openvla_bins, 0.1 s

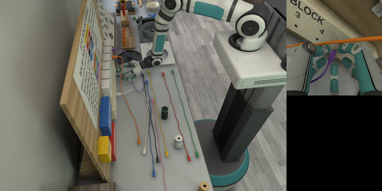R -146 -141 1380, -90 34 28, 5 -55 84, 37, tips 0 -27 147, 25 -8 147, 15 21 147, -16 22 146, -26 -8 146. Base. Camera 1059, -5 -65 -76

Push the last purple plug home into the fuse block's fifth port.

131 130 130 128 125 130 34 128 131 128 126 129 128 126 126 128 129 126 128 131 129 128 128 128 128
